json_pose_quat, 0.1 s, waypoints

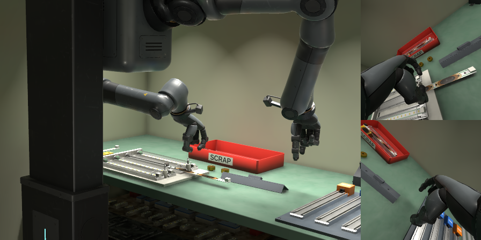R 481 -324 993, -1 0 -100, 99 16 -1, 46, tips 17 4 122, 27 89 124, 6 44 75, -13 40 66. L 403 12 954, -2 -1 -100, -99 -17 2, 16, tips 17 -23 107, 26 -67 108, 6 -44 74, -13 -40 66. Base. Camera -889 -1035 1331, 75 64 -16, 65 -76 2
{"right": {"position": [0.481, -0.324, 0.993], "rotation": [0.005, -0.648, -0.762, 0.004], "gripper": 0.046, "thumb": [0.017, 0.004, 0.122], "index": [0.027, 0.089, 0.124], "middle": [0.006, 0.044, 0.075], "ring": [-0.013, 0.040, 0.066]}, "left": {"position": [0.403, 0.012, 0.954], "rotation": [0.008, 0.764, -0.645, -0.003], "gripper": 0.016, "thumb": [0.017, -0.023, 0.107], "index": [0.026, -0.067, 0.108], "middle": [0.006, -0.044, 0.074], "ring": [-0.013, -0.040, 0.066]}, "base": [0.000, 0.000, 0.000]}

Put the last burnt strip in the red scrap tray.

{"right": {"position": [0.481, -0.323, 0.993], "rotation": [0.005, -0.647, -0.763, 0.004], "thumb": [0.016, 0.003, 0.122], "index": [0.028, 0.088, 0.124], "middle": [0.006, 0.044, 0.074]}, "left": {"position": [0.401, -0.003, 0.934], "rotation": [0.008, 0.767, -0.642, -0.003], "gripper": 0.015, "thumb": [0.017, -0.024, 0.107]}}
